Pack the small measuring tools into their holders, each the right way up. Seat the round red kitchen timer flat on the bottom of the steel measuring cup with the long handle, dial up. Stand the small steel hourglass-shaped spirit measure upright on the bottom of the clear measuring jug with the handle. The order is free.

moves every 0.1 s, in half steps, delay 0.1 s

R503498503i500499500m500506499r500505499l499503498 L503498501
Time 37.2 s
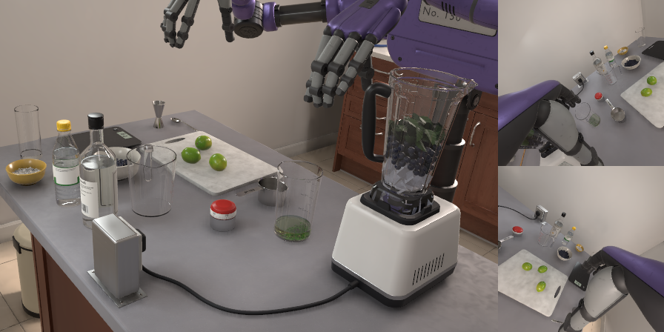C526 R474589664500600500424500435168t526482716i537682718m507683719r478684713l451681680e511590781 L565591558500600500576500565168t526519716i537318718m507317719r478316713l451319680e687547510

R503498501i501504498m500511498r498511497l496503499
Ri502489503m501511498r497511497l494502499
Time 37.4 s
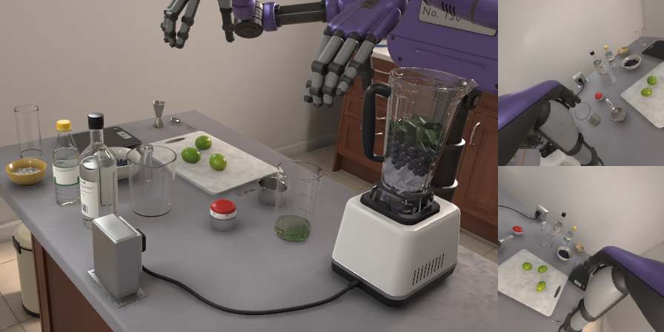C526 R474589664500600500424500435168t526482716i537681719m507687719r478687712l451681680e511590781 L565591558500600500576500565168t526519716i537318718m507317719r478316713l451319680e687547510

Ri505489503m501511497r496511496l494502499
Ri505489503m501511497r497510496l496503498
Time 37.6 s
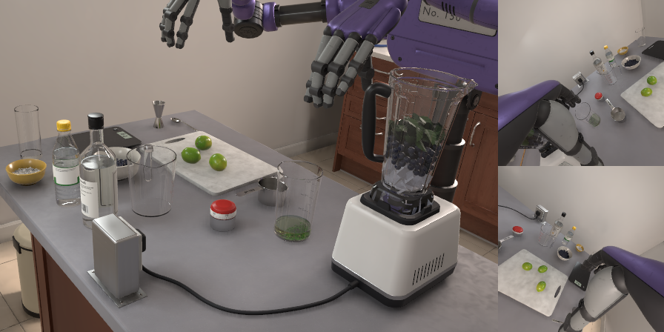C526 R474589664500600500424500435168t526482716i539677720m507694717r476695710l446683679e511590781 L565591558500600500576500565168t526519716i537318718m507317719r478316713l451319680e687547510

Ri504489503m500511497r498510496l498503498
Ri501489502m500511496r499510495l499503498
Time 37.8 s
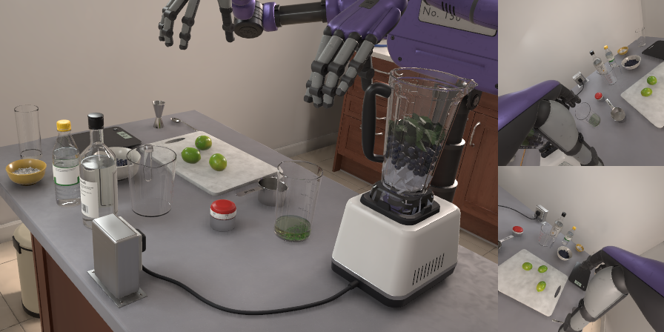C526 R474589664500600500424500435168t526481716i542671721m508702715r474702707l444684678e511590781 L565591558500600500576500565168t526519716i537318718m507317719r478316713l451319680e687547510

Ri500489502m500511496r499510495l499503498
Ri499489502m500511496r499510495l499503498
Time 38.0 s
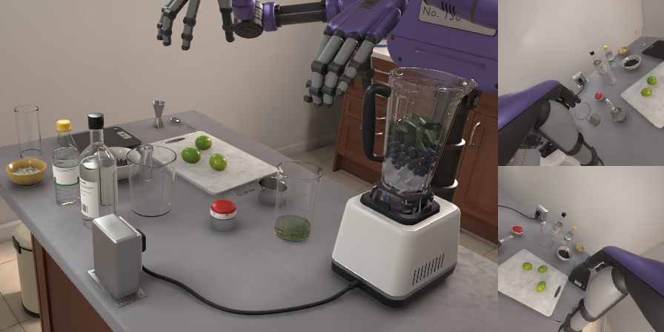C526 R474589664500600500424500435168t526481716i543662723m508709713r473708704l443686677e511590781 L565591558500600500576500565168t526519716i537318718m507317719r478316713l451319680e687547510

Ri499489501m500511495r499510494l499503498
Ri499489501m500511495r499510494l499503498
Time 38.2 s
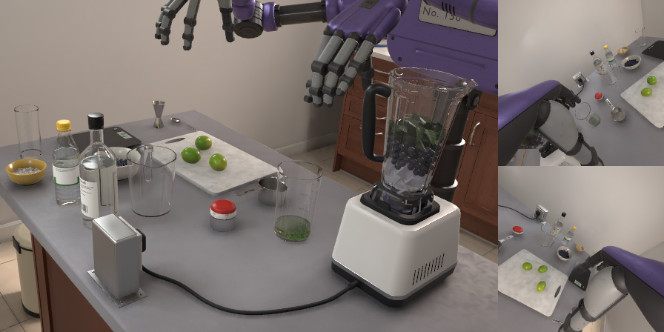C526 R474589664500600500424500435168t526481716i542656724m508716710r472715701l442688675e511590781 L565591558500600500576500565168t526519716i537318718m507317719r478316713l451319680e687547510

Ri499489501m500510495r499510494l499503498
Ri499489500m500510494r499510494l499503498
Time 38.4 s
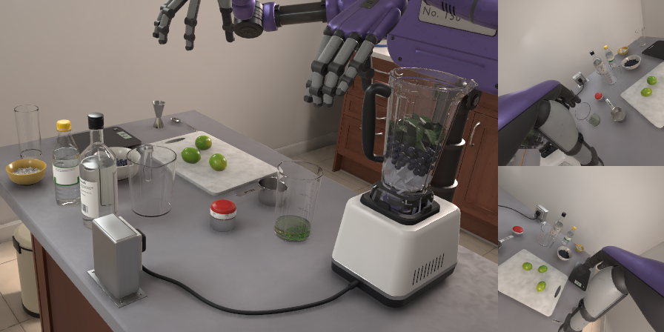C526 R474589663500600500424500435168t526481716i542648725m508724707r472722697l442690674e511590781 L565591558500600500576500565168t526519716i537318718m507317719r478316713l451319680e687547510

Ri499489500m500510494r499509493l499503498
Ri499489500m500510494r499509493l499503498
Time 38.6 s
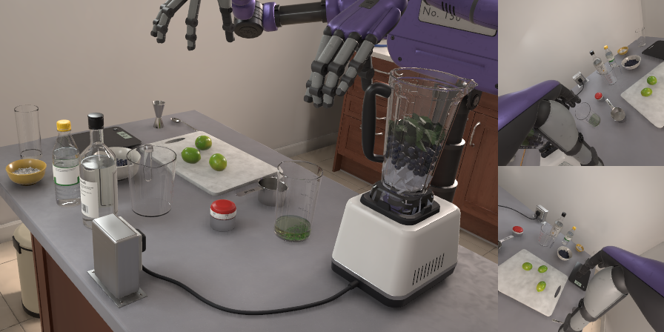C526 R474589663500600500424500435168t526481716i541640725m508730703r471728693l441692673e511590781 L565591558500600500576500565168t526519716i537318718m507317719r478316713l451319680e687547510

Ri499489499m500510494r499509493l499503498
R503496503i499489499m500508495r500509493l499503498
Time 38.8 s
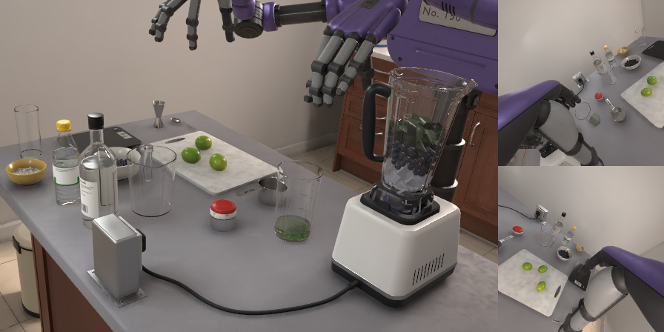C526 R474589663500600500424500435168t526481716i540634725m508736699r471734688l441694671e511590781 L565591558500600500576500565168t526519716i537318718m507317719r478316713l451319680e687547510

Ri499489499m500506497r500509492l499503498
R503496503i499489498m500504498r499509492l499503498 L503498503
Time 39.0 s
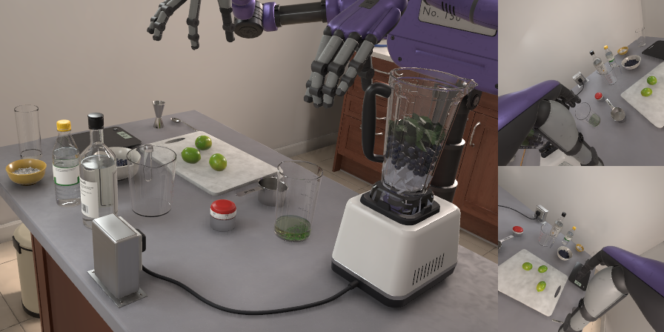C526 R474589664500600500424500435168t526481716i540626724m508742696r470740683l440696670e511590781 L565591558500600500576500565168t526519716i537318718m507317719r478316713l451319680e687547510

Ri499489498m500504498r499507493
Ri499489498m500504498r499505495l499503497
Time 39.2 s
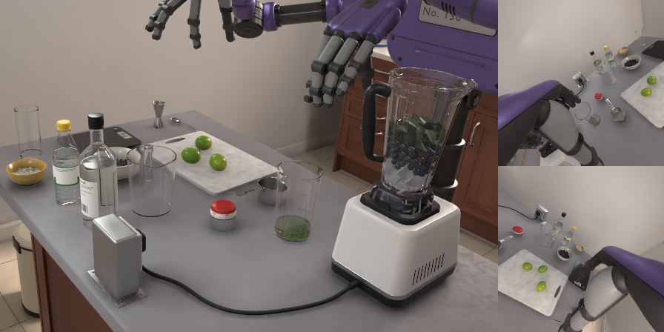C526 R474589664500600500424500435168t526481716i539618723m508744695r470746678l439698668e511590781 L565591558500600500576500565168t526519716i537318718m507317719r478316713l451319680e687547510

R501500504i499492499r500504496
R493510509497506499500i499492499m500503499l499503498
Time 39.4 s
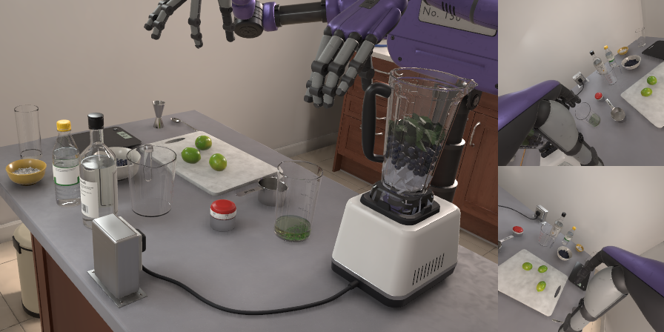C526 R474589664500600500424500435168t526481716i538612722m508747693r470749675l440697669e511590781 L565591558500600500576500565168t526519716i537318718m507317719r478316713l451319680e687547510

R481522518496512499500i499492498m500503498r500502498
R467538527495518498500i499492498m500503498r500502498
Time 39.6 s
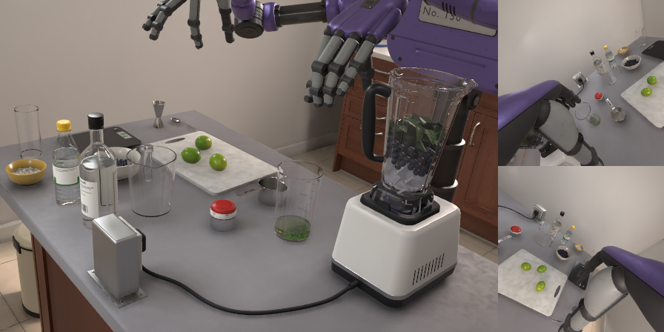C526 R473591664500600499422500437168t527481716i538607721m508749692r470751673l439698668e511591782 L565591558500600500576500565168t526519716i537318718m507317719r478316713l451319680e687547510

R458550532492522496500i500492498m500503498l499503497
R450560537490526495500i500493499r500502498
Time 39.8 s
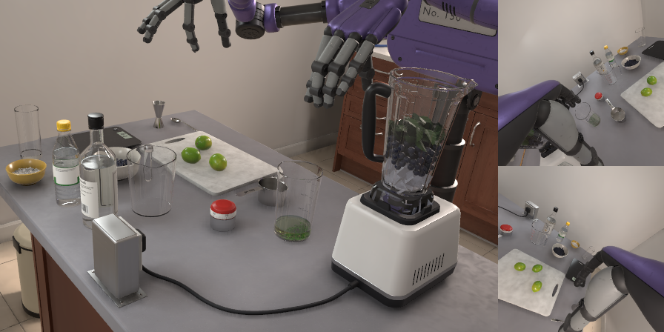C526 R468595667501600497418499443168t526481716i537601720m508751691r470752672l439700667e513592786 L565591558500600500576500565168t526519716i537318718m507317719r478316713l451319680e687547510

R443566542490530497500i500493499m500502499l499503497
R443570544489530498500i499493498m500502499l499503497
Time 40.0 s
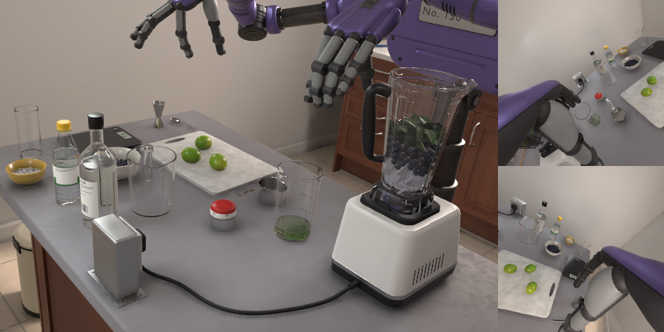C526 R462603671503600493412499452167t526481716i537597719m508753690r470753671l438702665e515595792 L565591558500600500576500565168t526519716i537318718m507317719r478316713l451319680e687547510

R443570544489532500500m500502499
R444570546490532501500m500503499l499503497
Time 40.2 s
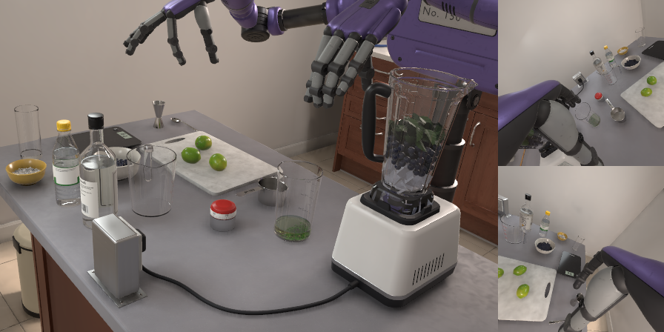C526 R456610675503599488407499463166t526481716i537592718m508754689r470753670l437704663e518598798 L565591558500600500576500565168t526519716i537318718m507317719r478316713l451319680e687547510

R445570543490530501500m500503498l499503497
R447572542490530501500m500503498l499503497
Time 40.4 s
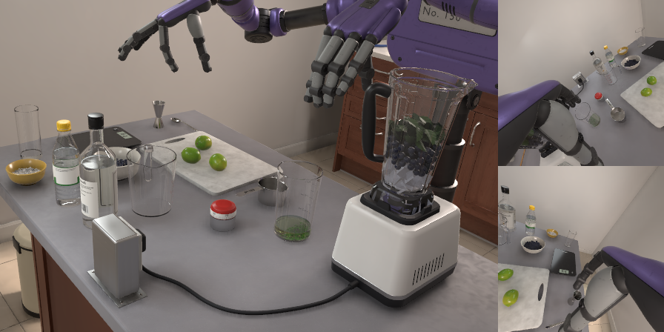C526 R449618680502599484403498474166t526481716i536591717m508756688r470753670l437705661e522600804 L565591558500600500576500565168t526519716i537318718m507317719r478316713l451319680e687547510

R450570539492530503500m500504497l499503497
R462568531495522504500l499502497
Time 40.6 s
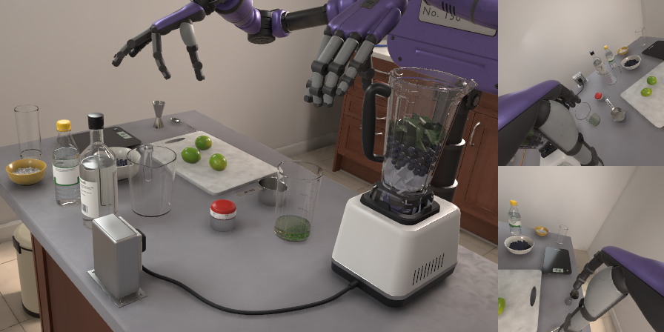C526 R443626684500598480401497485167t526481716i536591717m508758687r469753670l436707659e525603808 L565591558500600500576500565168t526519716i537318718m507317719r478316713l451319680e687547510

R476560521497514503500m500503497l499502497e507528491
R490546512499508503500m500503497l499503496e501524485
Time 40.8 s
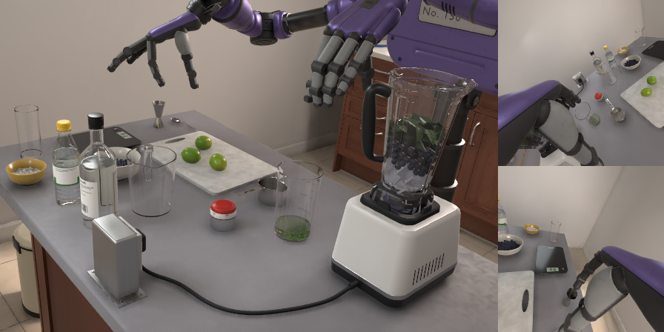C526 R439634686498597478400497492168t526481716i536591717m508761685r469753670l436708657e527605811 L565591558500600500576500565168t526519716i537318718m507317719r478316713l451319680e687547510

R498530507l498505494
R503516503l498506494
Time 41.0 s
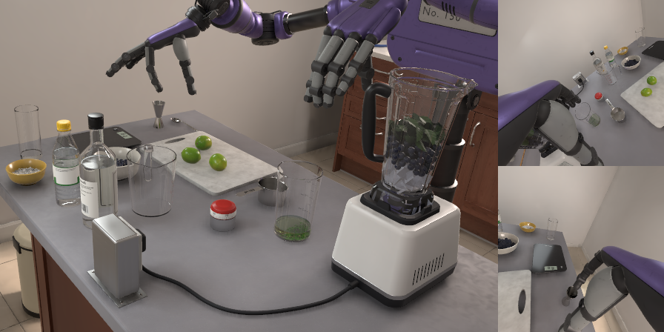C526 R438638687498597477400496494168t526481716i536591717m508763683r469753670l435710655e528605813 L565591558500600500576500565168t526519716i537318718m507317719r478316713l451319680e687547510

R503502501m500501499l499504495
Rm500501499
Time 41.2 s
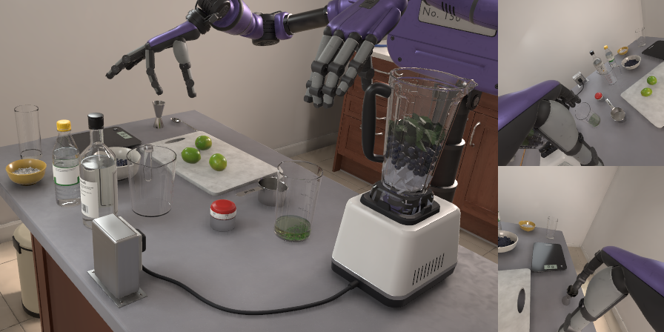C526 R438640687497597477400496495168t526481716i536591717m508763682r469753670l433715650e529606814 L565591558500600500576500565168t526519716i537318718m507317719r478316713l451319680e687547510

Rm500501499l500502498
R501502502l500501499
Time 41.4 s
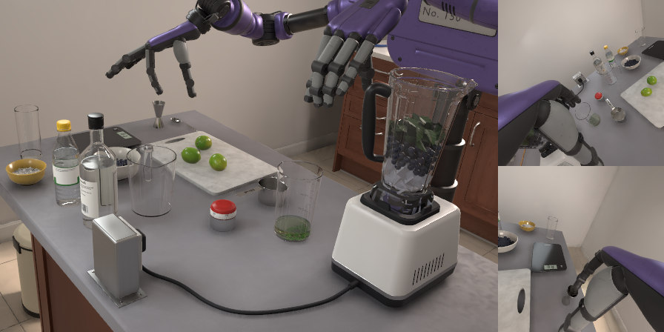C526 R438640687497597478400496495168t526481716i536591717m508764682r469753670l433715649e529606813 L565591558500600500576500565168t526519716i537318718m507317719r478316713l451319680e687547510

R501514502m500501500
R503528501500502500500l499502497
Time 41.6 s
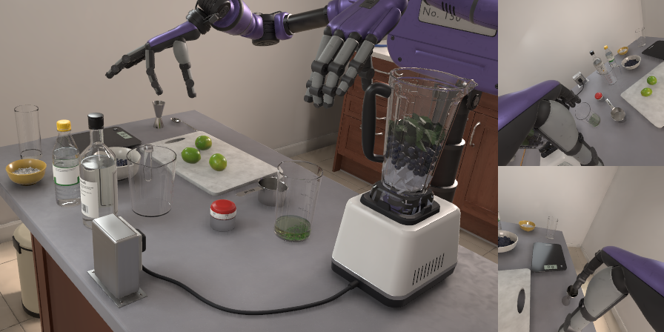C526 R438640687497597478400496495168t526481716i536591717m508764681r469753670l434715650e529606813 L565591558500600500576500565168t526519716i537318718m507317719r478316713l451319680e687547510

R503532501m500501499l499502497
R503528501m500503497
